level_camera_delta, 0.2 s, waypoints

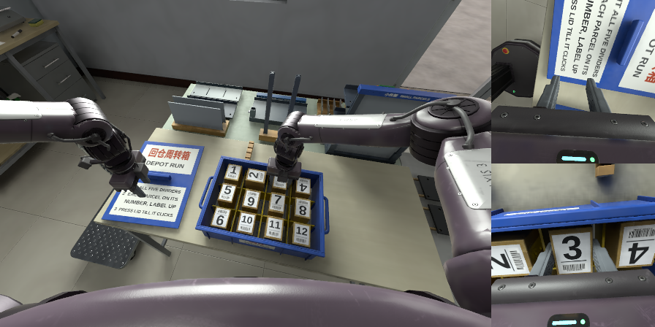R 131 652 378, 0 100 0, 98 0 -21, 52. L -324 550 303, 0 100 0, 0 0 100, 40. Base. Head 0 54. Camera 1513, 0 81 58, 100 0 0

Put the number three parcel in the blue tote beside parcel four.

R501500500500500500515 L500500500500500500500 B500500500
